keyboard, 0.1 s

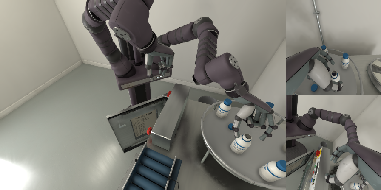R 28 304 426, 0 100 0, 73 0 68, 44, tips 15 12 140, 24 71 141, 6 71 141, -9 32 70, -22 31 63. L 320 433 218, -9 85 -51, -99 0 17, 37, tips 15 -5 140, 15 -80 140, 7 -35 79, -9 -32 69, -22 -32 62. Camera 1574, -7 69 72, 100 10 0

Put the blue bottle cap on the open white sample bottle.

L> r5 w2 k3 q2
